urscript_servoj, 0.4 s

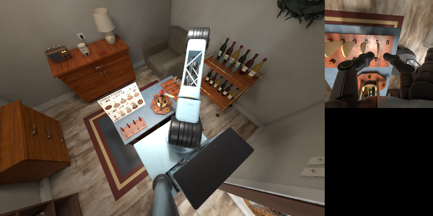R joints 45 67 -6 83 5 33 126, 527 -565 165, -7 0 -100, -100 -3 7, 24, tips 0 -24 176, 30 125 157, 0 22 178, -30 123 158. Torso joints 757. Camera -6 165 1151, 40 -28 -87, -57 -82 0
servoj([0.7859, 1.1628, -0.1109, 1.4508, 0.0903, 0.5813, 2.2054])
rq_move(216)
set_thumb([0.000, -0.024, 0.176])
set_index([0.030, 0.125, 0.157])
set_middle([0.000, 0.022, 0.178])
set_ring([-0.030, 0.123, 0.158])
set_torso([0.757])

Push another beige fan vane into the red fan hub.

servoj([0.7852, 1.2280, -0.1125, 1.4105, 0.1024, 0.5564, 2.2002])
rq_move(232)
set_thumb([0.000, -0.020, 0.176])
set_index([0.030, 0.124, 0.157])
set_middle([0.000, 0.017, 0.178])
set_ring([-0.030, 0.125, 0.157])
